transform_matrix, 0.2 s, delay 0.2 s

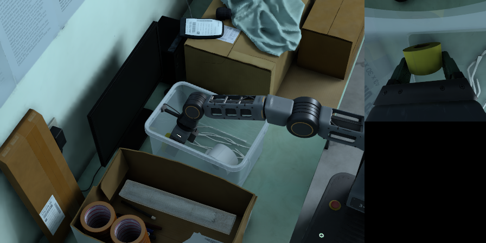R 270 -681 40, 31 -28 -91, -95 -11 -29, 69. Camera 1239 -22 1677, -51 -33 -79, -48 87 -5
matrix: 0.022 -0.951 0.308 0.270 -0.953 -0.113 -0.280 -0.681 0.301 -0.288 -0.909 0.040; gripper: 0.069

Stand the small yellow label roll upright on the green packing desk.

matrix: -0.001 -0.946 0.324 0.266 -0.962 -0.087 -0.258 -0.673 0.272 -0.312 -0.910 0.050; gripper: 0.066
